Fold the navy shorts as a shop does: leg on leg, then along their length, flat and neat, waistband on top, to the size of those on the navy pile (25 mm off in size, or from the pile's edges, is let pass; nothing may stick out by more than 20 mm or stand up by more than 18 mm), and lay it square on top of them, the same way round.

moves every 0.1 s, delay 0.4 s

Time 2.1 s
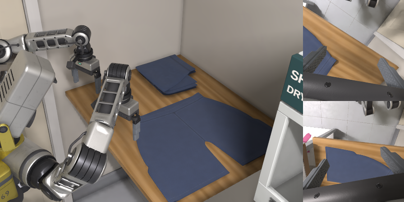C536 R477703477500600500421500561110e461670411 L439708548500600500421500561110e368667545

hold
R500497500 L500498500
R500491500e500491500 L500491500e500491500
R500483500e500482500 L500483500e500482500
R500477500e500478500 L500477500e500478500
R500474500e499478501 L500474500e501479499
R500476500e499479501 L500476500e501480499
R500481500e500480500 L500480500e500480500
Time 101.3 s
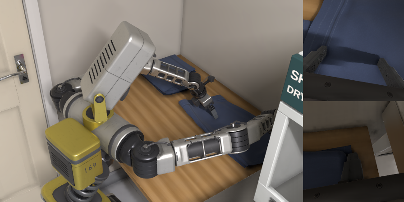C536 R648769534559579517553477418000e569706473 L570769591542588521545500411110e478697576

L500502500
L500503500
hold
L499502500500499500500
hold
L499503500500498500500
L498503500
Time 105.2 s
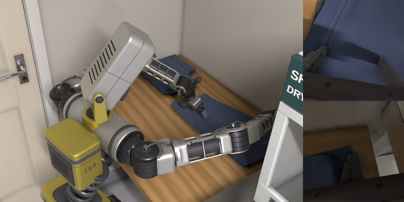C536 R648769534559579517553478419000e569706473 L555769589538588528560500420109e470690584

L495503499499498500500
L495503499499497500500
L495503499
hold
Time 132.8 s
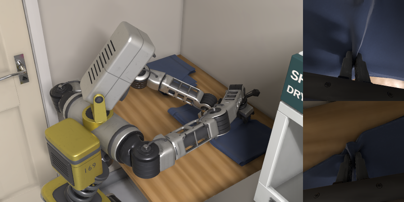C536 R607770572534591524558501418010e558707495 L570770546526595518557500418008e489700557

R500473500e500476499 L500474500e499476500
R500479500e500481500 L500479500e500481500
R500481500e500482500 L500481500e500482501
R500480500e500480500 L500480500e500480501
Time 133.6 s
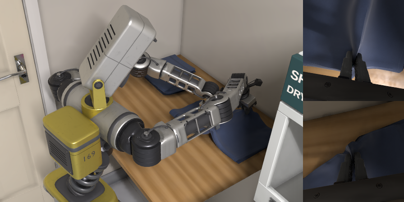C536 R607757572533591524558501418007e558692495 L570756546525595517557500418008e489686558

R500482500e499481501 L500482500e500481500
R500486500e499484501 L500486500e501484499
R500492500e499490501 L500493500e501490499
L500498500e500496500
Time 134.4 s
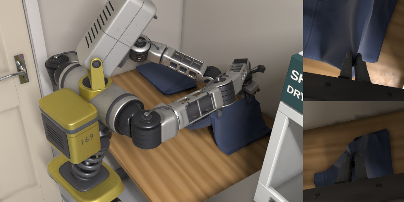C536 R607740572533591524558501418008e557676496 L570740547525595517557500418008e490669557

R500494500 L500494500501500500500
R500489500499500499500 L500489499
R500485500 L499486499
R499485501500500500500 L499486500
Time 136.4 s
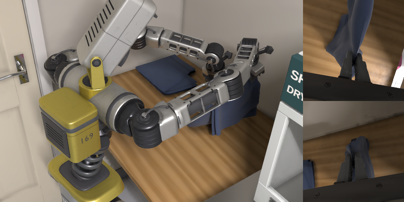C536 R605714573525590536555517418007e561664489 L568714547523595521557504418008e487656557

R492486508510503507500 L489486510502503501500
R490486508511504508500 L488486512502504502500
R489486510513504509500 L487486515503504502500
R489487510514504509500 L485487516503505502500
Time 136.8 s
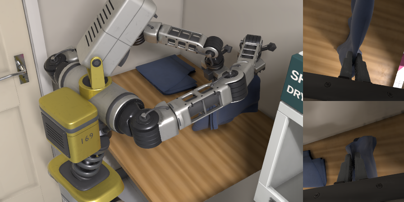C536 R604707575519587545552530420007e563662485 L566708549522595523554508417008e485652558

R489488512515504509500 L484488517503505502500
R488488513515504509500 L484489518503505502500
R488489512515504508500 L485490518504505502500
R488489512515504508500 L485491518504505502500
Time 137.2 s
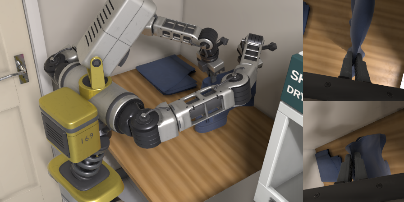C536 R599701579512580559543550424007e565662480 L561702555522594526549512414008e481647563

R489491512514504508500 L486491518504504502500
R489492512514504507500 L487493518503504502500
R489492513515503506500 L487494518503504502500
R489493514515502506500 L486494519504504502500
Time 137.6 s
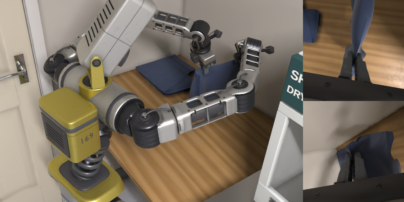C536 R595697584507567573532568434007e567664475 L555698562521594528543517411008e475643569

R489494514514502506500 L486495519505503502500
R488495515515502506500 L486496520504503502500
R487495516515502506500 L486496520504503502500
R488495515514502506500 L486495520504503502500
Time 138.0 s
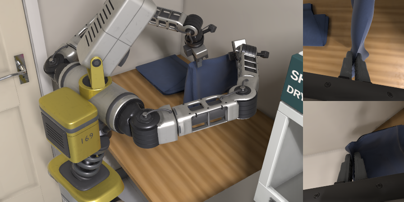C536 R590693589506551586520584449007e569668472 L549695570521593532536523410008e469640575

R488494514514502505500 L487496519505503502500
R489496513514502504500 L487496519505504502500
R490495512513502504500 L488496518505504502500
R491495511511502503500 L489496517505504502500
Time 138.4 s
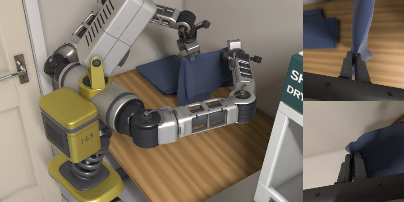C536 R584691597505529596510595471007e569672473 L542693580520591537531531410007e462638579

R493494508510503502500 L491496516505505502500
R495495506509505502500e494488511 L492496515505506502500
R497495505508506502500e494490511 L493496516506507502500
R497495504508506501500e495496510 L494496516506507502500
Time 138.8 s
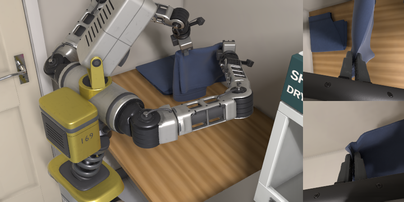C536 R579689603506510599503599490006e568672477 L536691589520588543524538411007e456637583

R498496502507507501500e496498507 L495496516506508502500
R498496501506508501500e496497506 L496496515507509502500
R498496500506508500500e496498507 L497496515507509501500
R499496499505507499500e496497507 L498496514506509501500
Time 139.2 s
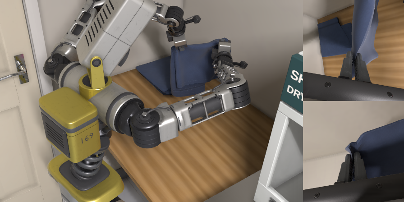C536 R577687605514497599500600503006e565667482 L533689596522585548515546412007e452636585

R500498499503504500500e498499503 L499498509504506501500
R499499500501502500500
hold
R500499500
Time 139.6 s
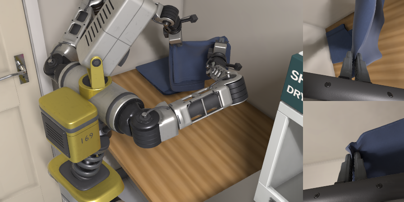C536 R576686606525488596500599512006e563666485 L531688603527581553502554416007e447636588

hold
hold
hold
R501499499
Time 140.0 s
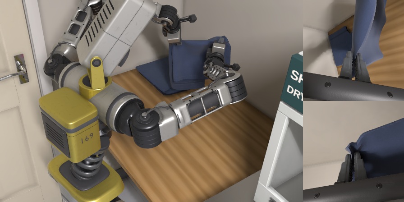C536 R576685606528487595501599513006e562665486 L531688604528579554499556417007e446636589

hold
hold
hold
hold
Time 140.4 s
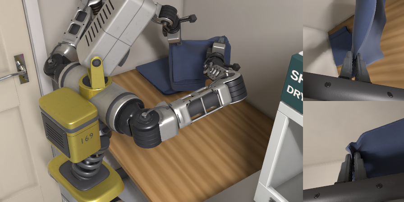C536 R576685606528487595501599513006e563665486 L531688604528579554499556417007e446636588

hold
hold
hold
hold
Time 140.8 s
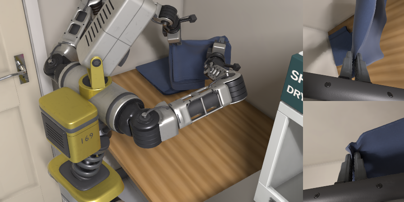C536 R577685605528487595501599513006e563665486 L531688604528579554499556417007e446636588

hold
hold
hold
hold
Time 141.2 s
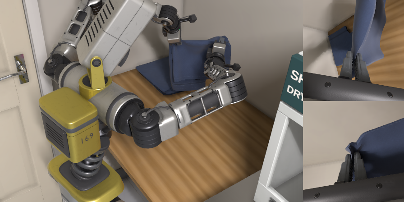C536 R577685605528487595501599513006e563665486 L531688604528579554499556417007e446636588

hold
hold
hold
hold
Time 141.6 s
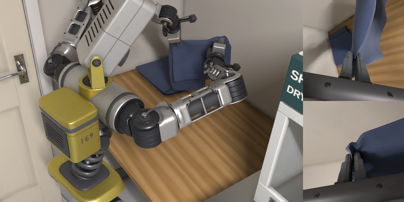C536 R577685605528487595501599513006e563665486 L531688604528579554499556417007e446636588

hold
hold
hold
hold
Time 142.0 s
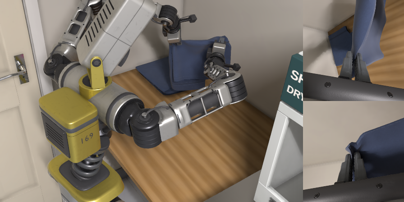C536 R577685605528487595501599513006e563665486 L531688604528579554499556417007e446636588

hold
hold
hold
hold
hold
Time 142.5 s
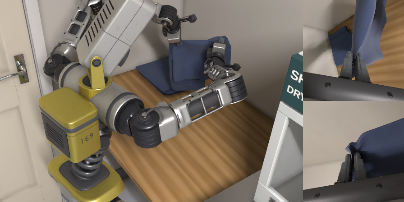C536 R577685605528487595501599513006e563665486 L531688604528579554499556417007e446636588

R501499498500502501500 L501500502501502500500
R502499497498505501500 L502500505502505500500
R502499496497506500500 L503500508503507500500
R502500495497507500500 L504499509503508500500
R503500494497508501500 L504499509503509500500
R503500494497509501500 L505499509504509500500e494501503
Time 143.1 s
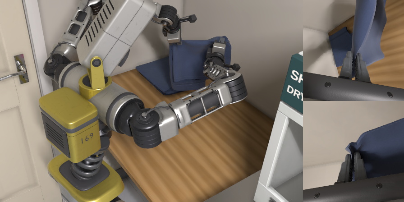C536 R577685605530488595500599513006e563665486 L532688605529579554497557418007e445637589

R503500494496509500500 L506500509504510500500e495501502
R503500494496509500500 L507499510504510499500
R503500493496510501500e498497502 L508499510505511499500
R502500493496510502500 L509499510506511499500
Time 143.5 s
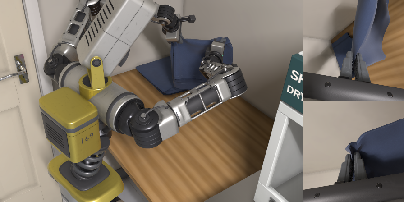C536 R578685603539492592501600508006e561660486 L533688608535577553488560421007e443638591

R503501493497510502500 L510499510506511499500
R502500494497510502500 L510499510505511499500
R502500494497510502500 L510499511506511498500
R502499494497510502500 L511499510506511497500
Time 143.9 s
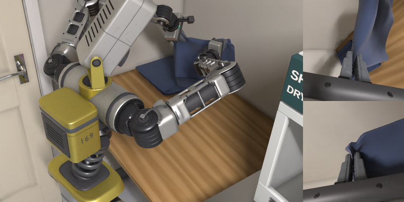C536 R579685600552498586501600502006e560657488 L537688613544573552477565428007e441639592

R501500494497510502500 L512500509506511497500
R502499494497510502500 L512499509507511497500
R502500494497510502500 L512499509507510497500
R502500494498510502500 L513498508506510496500
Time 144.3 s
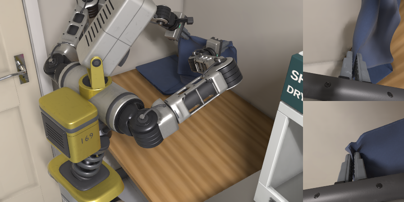C536 R580686597564504577497600496006e557654490 L541687617554568550467572439007e440642594

R502500494498509502500 L514498507506510495500
R502500494498509502490e493496506 L513499507506510495500
R502499495499509502500e492496507 L513499506506509495500
R501499495499508502500 L513499505506509495500
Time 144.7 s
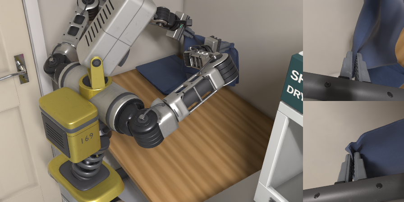C536 R581686594576511564493599492006e555653493 L547687622566560546461579454007e439646596

R502500495499508502500 L514498504506508495500
R502500496499507502500 L513498503505508494500
R501500496499506502500 L512499503505507494500
R501500496499506502500 L511499504504506495500
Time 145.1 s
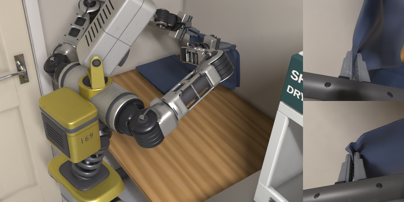C536 R582686592584515553489599491005e552652496 L553687625576551540461586466007e440650598

R501500497500506502500 L511498502504506495500
R501500497500505501500 L510499502504505495500
R501500497500505501500 L509499502503505495500
R501500498500504501500 L507499502502504496500
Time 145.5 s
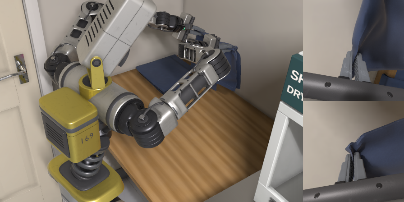C536 R583686590588518544484598490005e550652499 L559687627584541535465591477007e441654599

L504499501501502497500
hold
hold
hold
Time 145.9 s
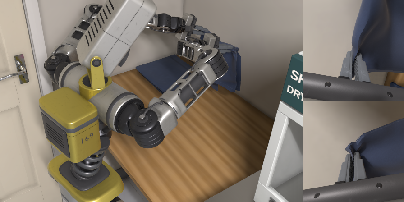C536 R583686589591520537482598491005e548653501 L563686627589534530469594484007e444657599

hold
hold
hold
L500498500
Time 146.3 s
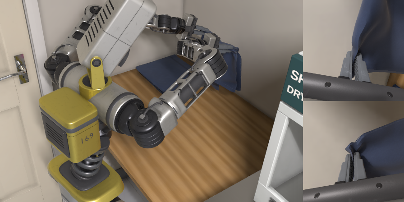C536 R584686589591520536481598491005e548653501 L564686628590532529471595485007e444658599

hold
hold
hold
hold
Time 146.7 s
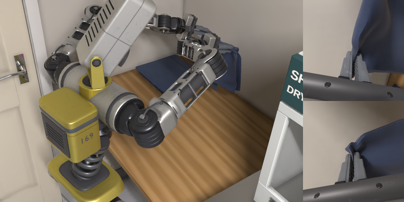C536 R584686589591520536481598491005e548653501 L564686628590532529471595485007e444658599

hold
hold
hold
hold
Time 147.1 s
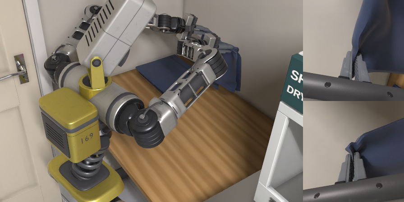C536 R584686589591520536481598491005e548653501 L564686628590532529471595485007e444658599

hold
hold
hold
hold
hold
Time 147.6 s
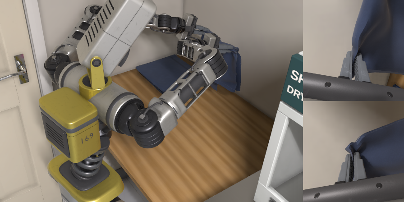C536 R584686589591520536481598491005e548653501 L564686628590532529471595485007e444658599

hold
Le499503501
Le497513504
Le497522506
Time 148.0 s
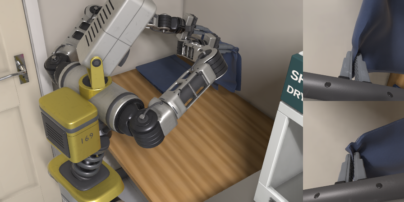C536 R584686589591520536481598491005e548653501 L564686627590532529471595485007e444658599

L500500501e499527506
Le498525504
Le501526503
Re499498501 Le501526501
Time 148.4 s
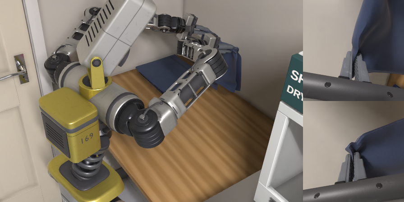C536 R584686588591520536481598491005e548653501 L564686627590532529471595485007e444660600

Re499499499 Le502525500
L500500500501500499500e504525499
Le504527497
Le507527495
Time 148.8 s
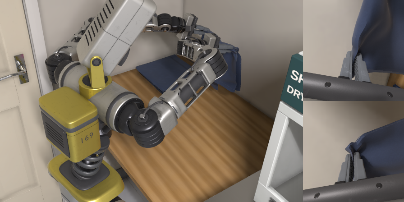C536 R584686588591520536482598491005e548653501 L564686627590532529471594485007e443672602

Le508524494
Le509524493
Le511524491
Le513524489
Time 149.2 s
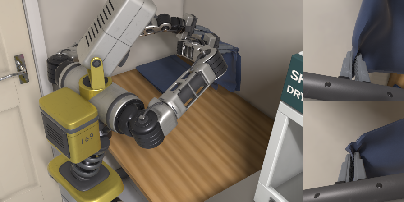C536 R584686589591520536481598491005e547653501 L564686628590532529471595486007e445683601

Le513522488
L500499500e515521486
Le517519484
Le516519482
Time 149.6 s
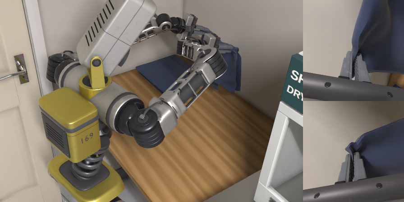C536 R584686589591520536481598491005e547653501 L564686628590532529471595486007e448694598

Le518516481
Le519514480
Le520511479
Le521509478
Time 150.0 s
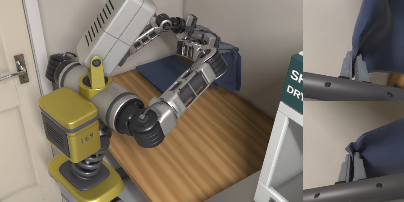C536 R584686589591520536481598491005e547653501 L564686628590532528471595486007e455703592

Le521506477
Le519503479
hold
hold
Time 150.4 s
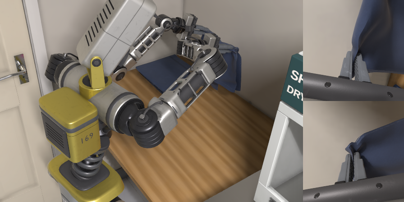C536 R584686589591520536481598491005e547653501 L564686628591532528471595486007e463709583

hold
hold
hold
hold
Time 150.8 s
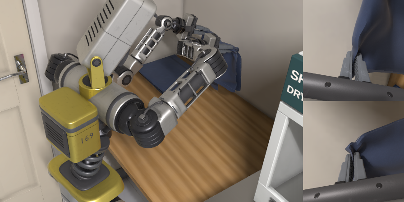C536 R584686589591520536481598491005e547653502 L564686628590532529471595486007e470711575

L499499500500500500500
hold
hold
hold
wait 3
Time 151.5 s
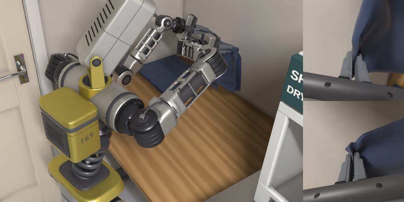C536 R584686589591520536481598491005e547653502 L564686628590532529471595485007e469711575

hold
hold
B500500499
B497500490
B493500475
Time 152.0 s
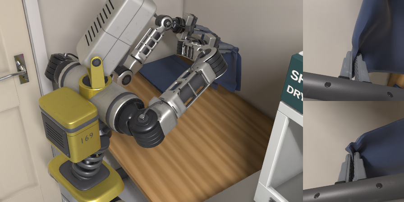C536 R584686589591520536481598491005e547653502 L564686628590532529471595485007e469711575

R501499497 L501499498 B489500459
L502499497 B486501446
R501499498 B484501438
L500499499 B482501434
B482501434
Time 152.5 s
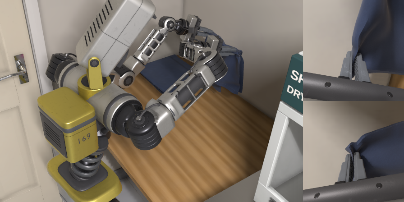C536 R587686580593520531481598492005e547653497 L570686621592532524471595487007e472711573

R499499499500501500500 B484501439
B487501449
R500500502 B490501461
L499500502 B494500476
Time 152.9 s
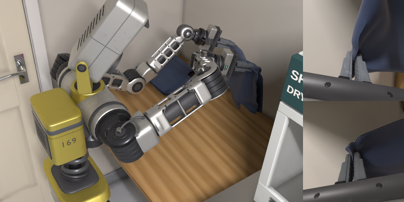C536 R598686547597520513480598496005e543653474 L589686589595532506469595493007e483711563

R499500502 B497500491
L499500502 B494500499
R499500502 L499500502 B485500498
R498498500500499500500 B474500494
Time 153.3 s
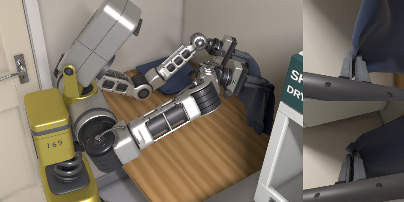C536 R602686521598520498480598499005e535653456 L599686565594532492468595498007e491711553

B464500491
B455500490
B448501488
B443501486
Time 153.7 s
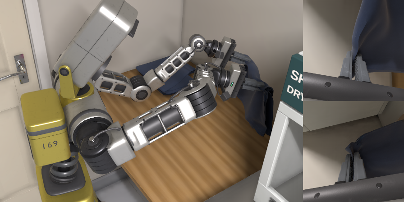C536 R598687518598521496479598499005e532653453 L596687562594532491468595498007e489711551

B439501485
B436501485
B434501485
B433501484
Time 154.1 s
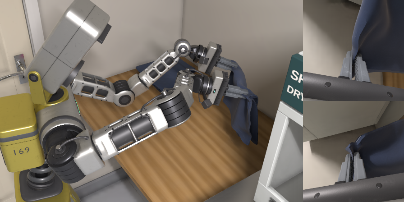C536 R580686505598521494479598499005e513653443 L579686549594532488468595499007e473711543

B435501484
B438501485
B442500487
B448500488
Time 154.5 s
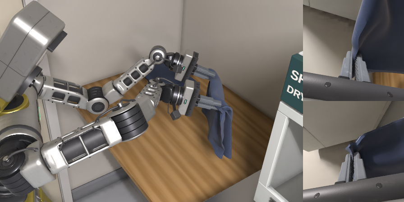C536 R554686489597521489479598500005e485653430 L555686532593532483468595500007e450711531

B455500489
B463501491
B472501494
B482500496
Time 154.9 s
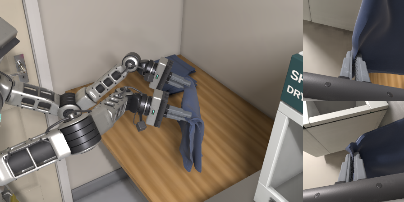C536 R529686474597521485479598501005e457653418 L532686517593532479468595502007e426711521

B491500498
B498500503
B500500513
B499500525
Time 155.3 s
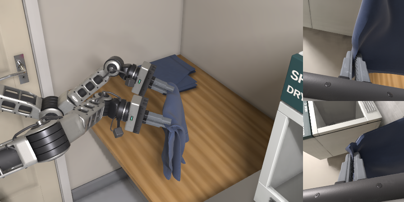C536 R514686466596521483479598502005e439653412 L519686510592532477468595503007e411711515

R499499501 L499499501 B497500536
L498499502 B496500546
R499500502 B495499556
B495499563
